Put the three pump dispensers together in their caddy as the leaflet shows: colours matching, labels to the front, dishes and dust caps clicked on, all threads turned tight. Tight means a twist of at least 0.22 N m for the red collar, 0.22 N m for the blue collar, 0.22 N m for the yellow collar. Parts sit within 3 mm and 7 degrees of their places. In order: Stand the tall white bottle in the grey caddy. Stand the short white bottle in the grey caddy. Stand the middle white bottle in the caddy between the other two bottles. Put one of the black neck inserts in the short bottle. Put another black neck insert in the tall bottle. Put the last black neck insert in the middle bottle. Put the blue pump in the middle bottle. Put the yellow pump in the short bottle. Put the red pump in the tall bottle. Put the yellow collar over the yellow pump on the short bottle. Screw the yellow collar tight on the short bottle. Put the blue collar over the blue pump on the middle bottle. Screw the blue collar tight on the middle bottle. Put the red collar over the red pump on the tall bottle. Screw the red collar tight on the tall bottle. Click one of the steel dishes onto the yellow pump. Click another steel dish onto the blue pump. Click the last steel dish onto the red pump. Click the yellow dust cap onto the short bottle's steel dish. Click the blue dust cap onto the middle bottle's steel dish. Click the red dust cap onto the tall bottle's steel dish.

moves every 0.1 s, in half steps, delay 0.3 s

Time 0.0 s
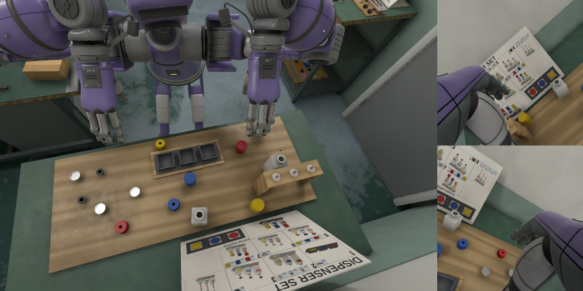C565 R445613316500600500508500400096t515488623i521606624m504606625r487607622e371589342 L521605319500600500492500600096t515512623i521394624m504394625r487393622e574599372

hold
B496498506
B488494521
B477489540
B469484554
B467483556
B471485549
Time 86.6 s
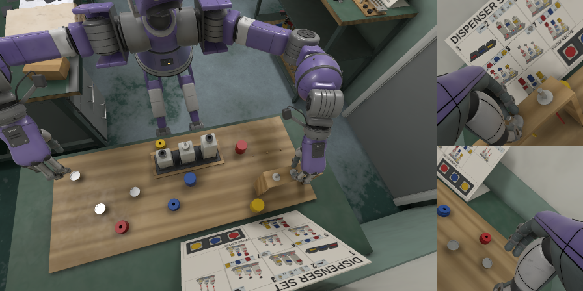C565 R403635296500600500543500410050t515514625i524579625m507579625r490540566e341617362 L566652299500600500491500600017t515469624i523437625m506437625r490460566e572621395

Lt500495500i500505500m500504500
hold
Lt500495500i500505500m500504500
Lt500496500i500505500m500504500
Lt500496500i500505500m500504500
Lt500496500i500506500m500504500
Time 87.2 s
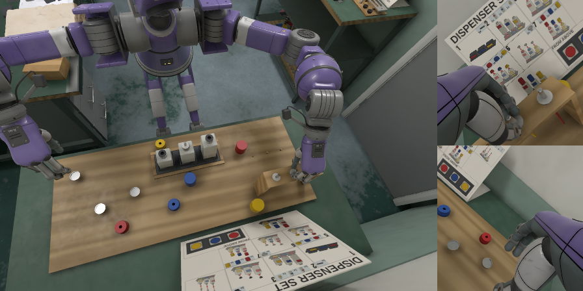C565 R403635296500600500543500410050t515514625i524579625m507579625r490540566e341617362 L566652299500600500491500600010t515465624i524441626m506440625r490460566e572621395

Lt500495500m500505500
Lt500499499i500502499m500501500
Lt500495498i499502499m500502499r500500498
Lr500500497
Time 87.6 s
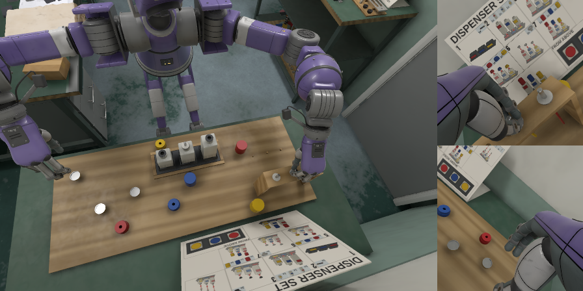C565 R403635296500600500543500410050t515514625i524579625m507579625r490540566e341617362 L566652299500600500491500600001t515461625i524446626m506444625r490460566e572621395

L500486500t500494498i499503499m500503498r500500497
L500460500r500500497
L500428500m500503499r500500497
L500402500
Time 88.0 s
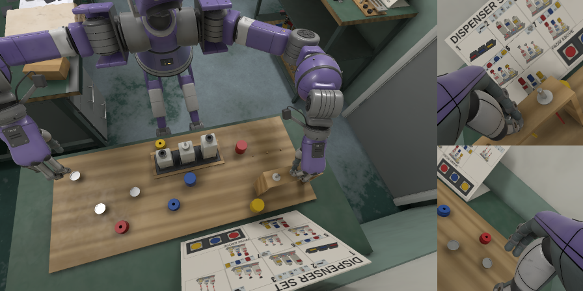C565 R403635296500600500543500410050t515514625i524579625m507579625r490540566e341617362 L566652299500600500491500600000t515460624i524448626m506445625r490460565e572621395

L493390502e480448482
L478388504r500499499e476442481
L452408509
L421432513
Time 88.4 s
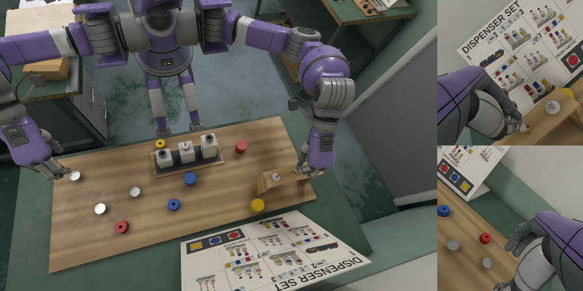C565 R403635296500600500543500410050t515514625i524579625m507579625r490540566e341617362 L566639299500600500491500600000t515460624i524448625m506445625r490460561e570616393

L399456517
L391464518
L386468519e481468488
L384474518
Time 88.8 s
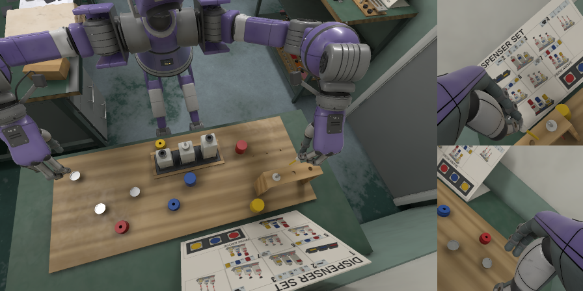C565 R403635296500600500543500410050t515514625i524579625m507579625r490540566e341617362 L556620301500600500491500600000t515460624i524448625m506445625r490459560e566607390

L389482518
L384490518501500502500
L386500519
L386512519e467480472
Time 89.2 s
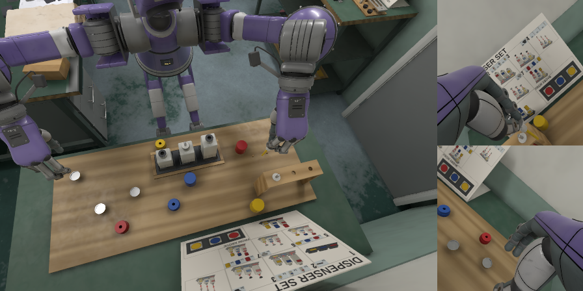C565 R403635296500600500543500410050t515514625i524579625m507579625r490540566e341617362 L534613304501600499491501600000t515460624i524448625m506445625r490459560e563601387

L389522518e465484469
L389532518e462486466
L393540517
L394548519
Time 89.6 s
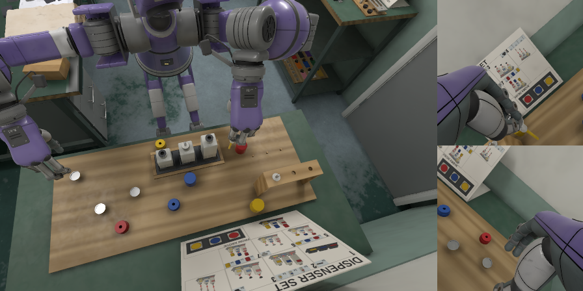C565 R403635296500600500543500410050t515514625i524579625m507579625r490540566e341617362 L510613308500600500491500600000t515460624i524448625m506445625r490459560e556597381

L397552518i500502499m500504498
L399554517500500500500
L401556517e441498460
L401556517e436498461
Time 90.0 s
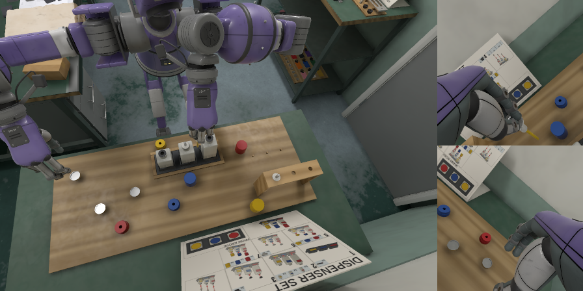C565 R403635296500600500543500410050t515514625i524579625m507579625r490540566e341617362 L488621312500600500491500600000t515460624i524448625m506445625r490459560e548595374

L417552513e443502467
L445548509t501496499
L472536504m499504498
L489516501t500496499i499501500m499503498
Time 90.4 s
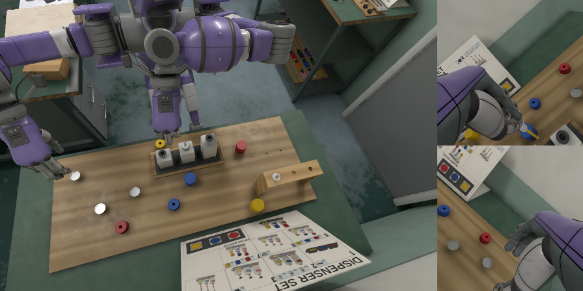C565 R403635296500600500543500410050t515514625i524579625m507579625r490540566e341617362 L467632316500600500491500600000t515460624i524448625m507445625r490459560e536595365

L498504501i499502500m500502500
Lm500501500
hold
hold
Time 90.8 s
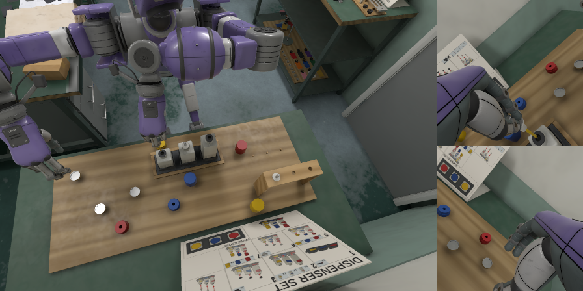C565 R403635296500600500543500410050t515514625i524579625m507579625r490540566e341617362 L459640317500600500491500600000t516460624i524448625m506446625r490459560e530597362

L502502492
L503506488
L503508490
L501510496
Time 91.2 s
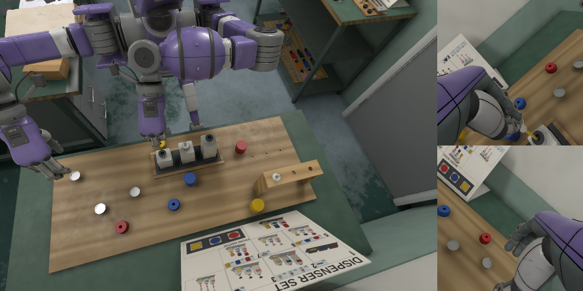C565 R403635296500600500543500410050t515514625i524579625m507579625r490540566e341617362 L459640317500600500491500600000t516460624i524448626m506445626r490459560e530597362

L500516500
L499524502498500499500
L500530506494500500500
L500534508492500500500
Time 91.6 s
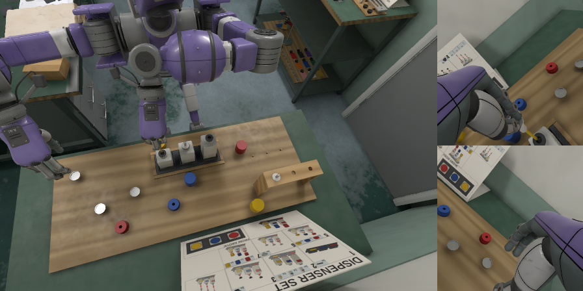C565 R403635296500600500543500410050t515514625i524579625m507579625r490540566e341617362 L460641315500600500491500600000t516460624i524448626m506445626r490459560e531598361

L500536508492500500500
L500538506
L501536502
L500530500498500499500
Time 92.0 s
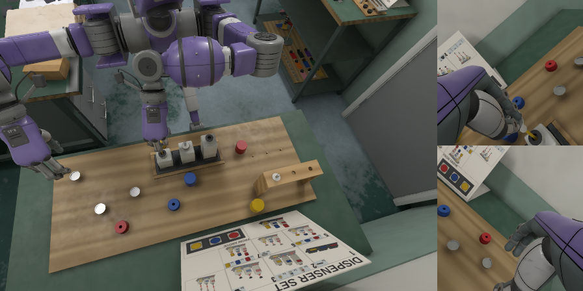C565 R403635296500600500543500410050t515514625i524579625m507579625r490540566e341617362 L460646316500600497491503600000t516460624i524448626m506445626r490459560e532601360

L500530500t500495499i499503499m500503499e499506498
L499530502
L500530500
L500528500
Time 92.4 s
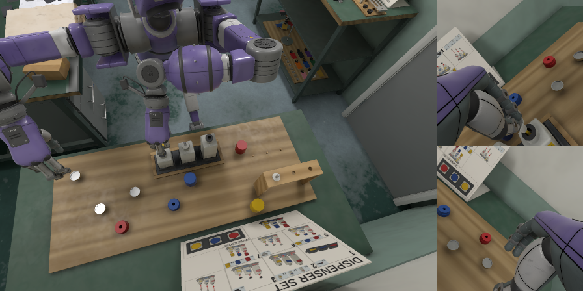C565 R403635296500600500543500410050t515514625i524579625m507579625r490540566e341617362 L460654317500600494491506599000t516460624i524448626m506445626r490459560e532604359

L500524500
L500518500
L500512500
L500506500
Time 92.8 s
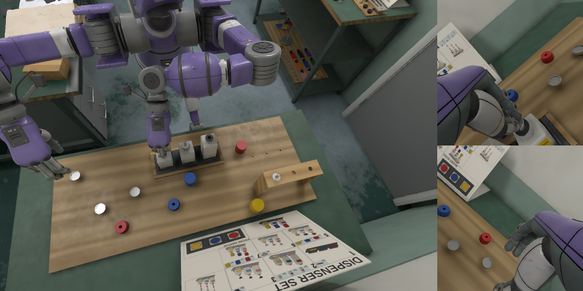C565 R403635296500600500543500410050t515514625i524579625m507579625r490540566e341618362 L460659317500600494491506599000t516460625i523449626m506445626r490459560e532606359

hold
hold
L500500500500498500500t500496498i500501499m500501498
L500500500500496500500t500502499i501494500m500497499r500500502
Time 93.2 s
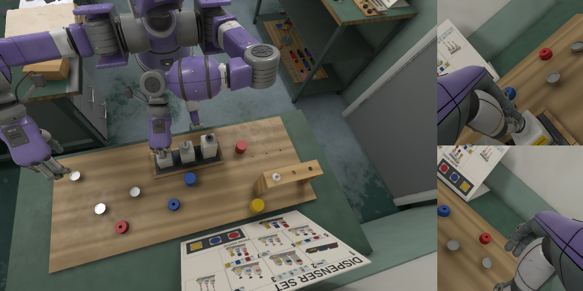C565 R403635296500600500543500410050t515514625i524579625m507579625r490540566e341618362 L460663317500600494491506599000t516460625i523449626m506445626r490459560e532608358

Lt499508500i501490500m500493500r500501505
Lt499510500i501490500m500492500r500501505
Li499491500
Lt500504500i499496500m500497500r500500502
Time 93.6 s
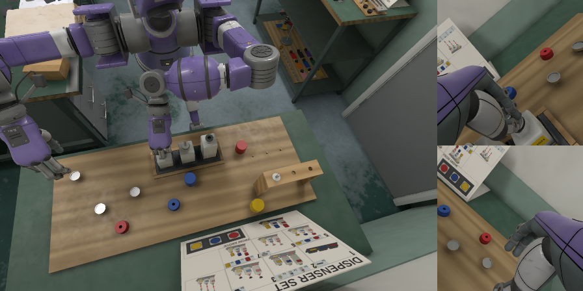C565 R403635296500600500543500410050t515514625i524579625m507579625r490540566e341618362 L460663317500600494489506599001t516460624i524446625m506443625r490459561e532608358

Lr500500501
L500496500
L504476499
L516452496
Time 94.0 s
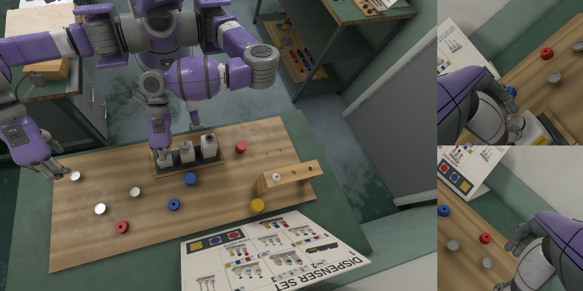C565 R403635296500600500543500410050t515514625i524579625m507579625r490540566e341618362 L460663317500600494489506599019t515470624i524436625m506436625r490460566e531608358

L545442488502500501500
L576446482e563480541
L597450476502500501500e575486551
L600456477e572496552
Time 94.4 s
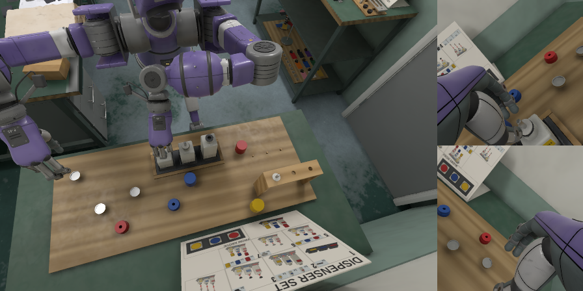C565 R403635296500600500543500410050t515514625i524579625m507579625r490540566e341618362 L462656316500600494489506599019t515470624i524436625m506436625r490460566e533606359

L603464476502500501500e570504554
L605472474e562510551
L608480473502500501500e558512552
L612488474504502499500e551518548
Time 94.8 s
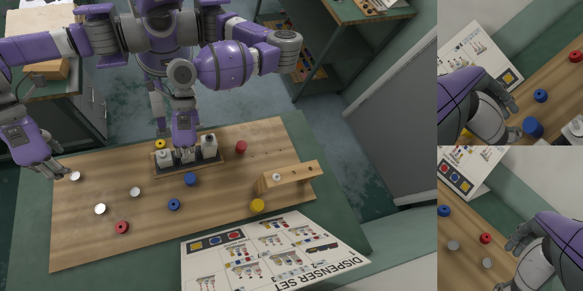C565 R403635296500600500543500410050t515514625i524579625m507579625r490540566e341618362 L479648312500600495489505599019t515470624i524436625m506436625r490460566e547603368

L612490472e545516546
L610494474e538516542
L610496474502500501500
L610500474
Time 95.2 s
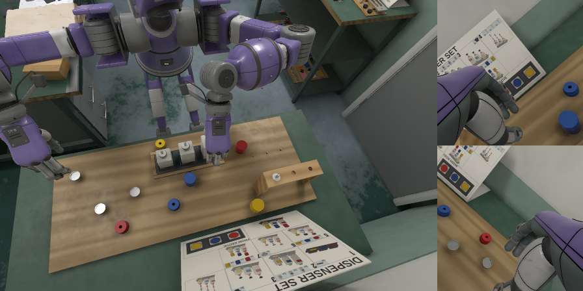C565 R403635296500600500543500410050t515514625i524579625m507579625r490540566e341617362 L501643307500600497490503599019t515470624i524436625m506436625r490460566e558606379

L612500472
L612500474502500499500
L610500474e510506515
L598502477
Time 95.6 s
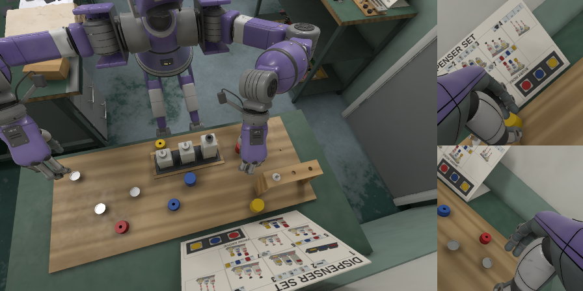C565 R403635296500600500543500410050t515514625i524579625m507579625r490540566e341617362 L526642301499600499491501600019t515470624i524436625m506436625r490460566e565610386

L574512482500500500500
L545522490
L520516495
L507506498
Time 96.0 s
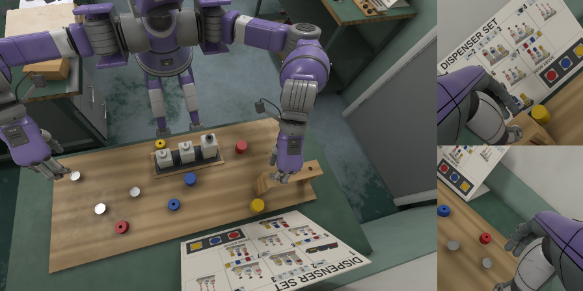C565 R403635296500600500543500410050t515514625i524579625m507579625r490540566e341618362 L545642296500600500491500600019t515470624i524436625m506436625r490460566e568612390

hold
hold
L498512499t500498500i500501500m500501500
L498522501t501495499i500503499m500502499r500500498
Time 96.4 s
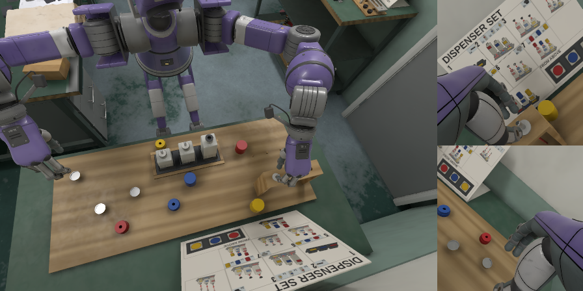C565 R403635296500600500543500410050t515514625i524579625m507579625r490540566e341617362 L551645295499600500491500600019t515470624i524436625m506436625r490460566e568614390

L499528502t500498500i500501500m500501500r500500499
L500526500t500501500r500500501
L500522500r500500501
L500514500
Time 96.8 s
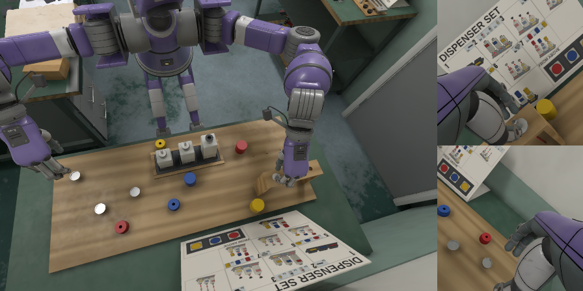C565 R403635296500600500543500410050t515514625i524579625m507579625r490540566e341617362 L551648295500600500491500600015t515467624i524438625m506437625r490460565e569615390

hold
hold
hold
Lt500496500i500505500m500504500
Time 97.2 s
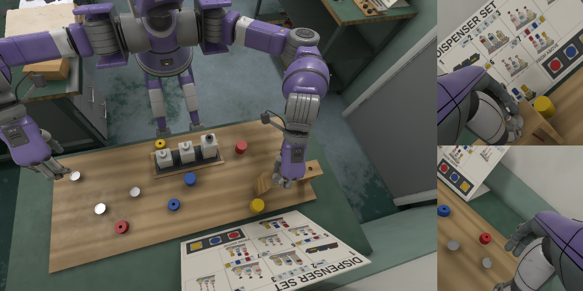C565 R403635296500600500543500410050t515514625i524579625m507579625r490540566e341617362 L551652295500600500491500600017t515469624i524437625m506437625r490460566e569617390

hold
Li500506500m500505500
Lt500497500i500506500m500505500
Lt500497500i500506500m500505500
Lt500497500i500506499m500505500
Lt500497500m500505500
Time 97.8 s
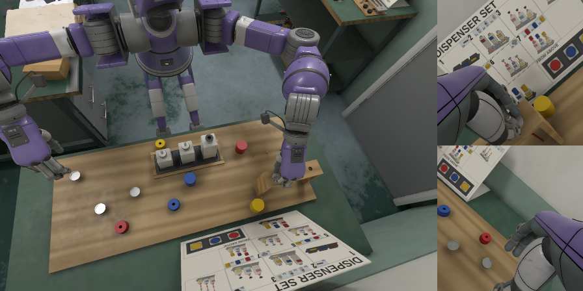C565 R403635296500600500543500410050t515514625i524579625m507579625r490540566e341617362 L551652295500600500491500600009t515465624i524442626m506441625r490460566e569617390

Lt500496500i500502500m500499500
Lt500497499i499502500m500501499
Lt500497498i499502499m500502498r500500497
L500486500501500498500t500497499i499504499m500505498
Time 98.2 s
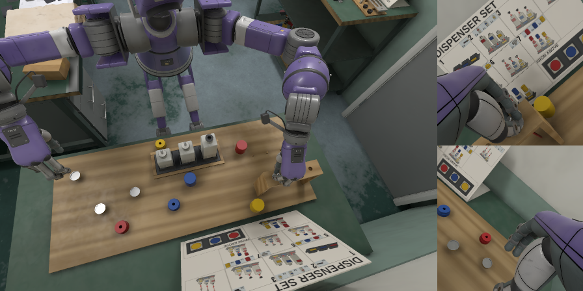C565 R403635296500600500543500410050t515514625i524579625m507579625r490540566e341617362 L551652295500600500491500600000t515463624i524448625m506446626r490460566e569617390

L500462500r500500497
L500430500r500499498
L500404500t501495499m500503499r500499498e484458489
L500390500e479448488
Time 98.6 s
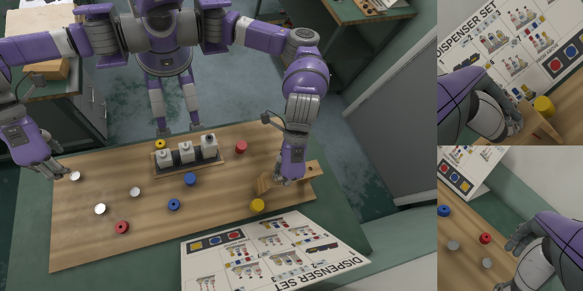C565 R403635296500600500543500410050t515514625i524579625m507579625r490540566e341617362 L551651295500600500491500600000t515462624i524449626m506446625r490460564e569616390

L500384500e472444481
L493386502e468446480
L483390510e468448487
L460402524
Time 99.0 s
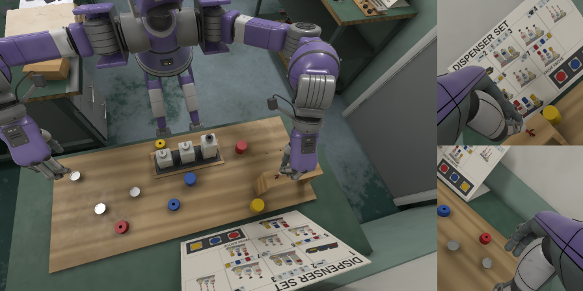C565 R403635296500600500543500410050t515514625i524579625m507579625r490540566e341617362 L551636295500600500491500600000t515462624i524450626m506447625r490459561e566609388

L434426541
L416450553
L409466557
L404478558
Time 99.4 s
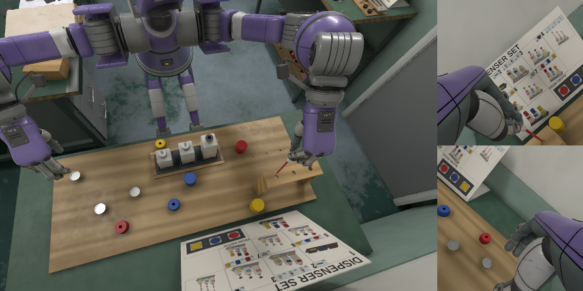C565 R403635296500600500543500410050t515514625i524579625m507579625r490540566e341617362 L549613296500600500491500600000t516462624i524450626m507447625r490459561e560598385

L402494559t500495498i500501499r500500499e499494504
L401512561
L406530558
L409540557i500498500
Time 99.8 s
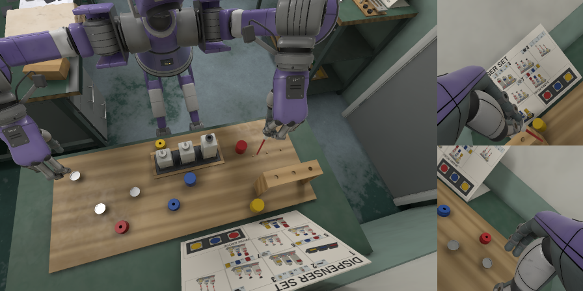C565 R403635296500600500543500410050t515514625i524579625m507579625r490540566e341617362 L529603308501600500491500600000t516462624i524450626m507447625r490459561e560594388

L414546552
L429548544
L452544530
L475534516e501502498
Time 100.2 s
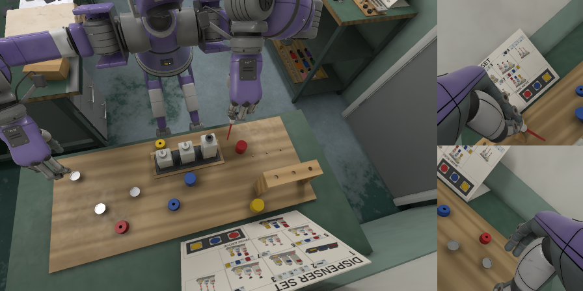C565 R403635296500600500543500410050t515514625i524579625m507579625r490540566e341617362 L510608320501600499491501600000t515462624i523452625m507447625r490459560e559593388

L490518505
hold
hold
hold
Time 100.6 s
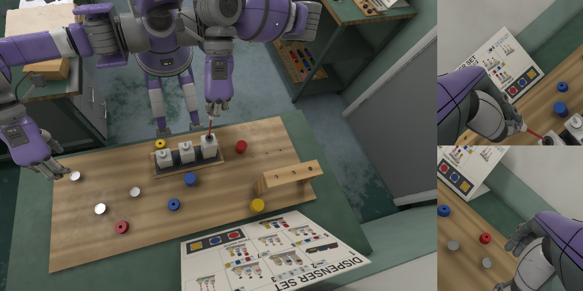C565 R403635296500600500543500410050t515514625i524579625m507579625r490540566e341617362 L499616327501600500491500600000t515462624i523452625m507447625r490459560e559594387

L502500499
L507502498
L505506497
L502510499
L500516500
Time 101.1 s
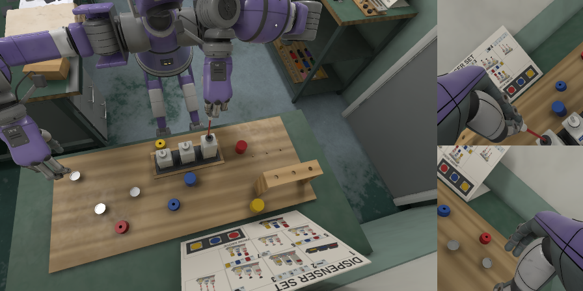C565 R403635296500600500543500410050t515514625i524579625m507579625r490540566e341617362 L499617327500600500491500600000t515462624i523452625m507447625r490459560e559594387

L498524499
L496540499501500498500
L495554496501500496500
L495562496503500497500
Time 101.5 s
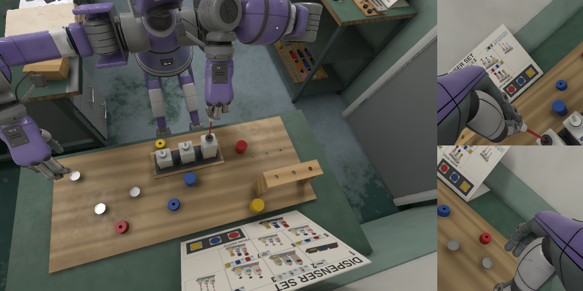C565 R403635296500600500543500410050t515514625i524579625m507579625r490540566e341617362 L499619327500600500491500600000t515462624i523452625m507447625r490459560e560595387

L496562499
L498562499501500498500e509520498
L500560500
L500546500
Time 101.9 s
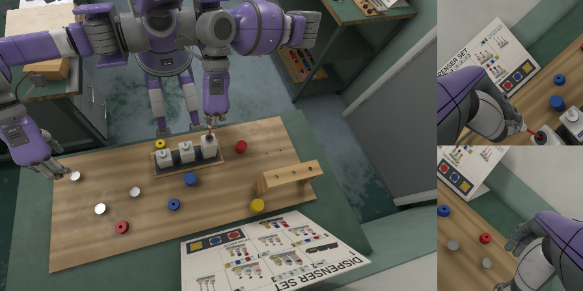C565 R403635296500600500543500410050t515514625i524579625m507579625r490540566e341617362 L499629327502600501491499600000t515462624i523452625m507447625r490459560e560599385

L499538502
L500530500
L500530500
L500530500
